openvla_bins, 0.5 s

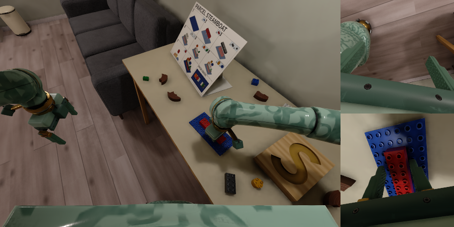R 199 88 604, 19 44 88, -78 60 -14, 43. L -374 47 532, -1 55 83, -1 -83 55, 110. Base. Head 0 56. Camera 579, 0 -56 -83

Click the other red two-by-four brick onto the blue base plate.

131 121 120 127 124 128 134 128 128 128 128 128 128 255 128 128 128 128 128
